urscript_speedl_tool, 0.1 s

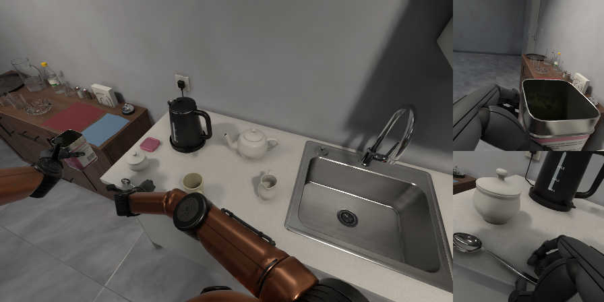R -347 780 517, -43 86 27, 55 1 84, 13, tips 14 21 90, 14 57 91, 5 36 63, -9 34 56. L -520 536 507, 19 57 80, 97 -1 -22, 69, tips 13 6 105, 18 -75 106, 3 -76 106, -11 -74 102. Camera 778, 0 72 69, 100 0 0

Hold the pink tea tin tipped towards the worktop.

speedl(in_tool([-0.007, 0.001, 0.003, 0.00, 0.00, 0.00]), a=5) # right
rq_move(219) # right
set_thumb([0.005, 0.023, -0.004]) # right
set_index([0.007, -0.024, -0.005]) # right
set_middle([0.000, 0.000, 0.000]) # right
set_ring([0.000, 0.000, 0.000]) # right
speedl(in_tool([0.000, 0.000, 0.000, 0.00, 0.00, 0.00]), a=5) # left
rq_move(86) # left
set_thumb([0.000, 0.000, 0.000]) # left
set_index([0.000, 0.000, 0.000]) # left
set_middle([0.000, 0.000, 0.000]) # left
set_ring([0.000, 0.000, 0.000]) # left
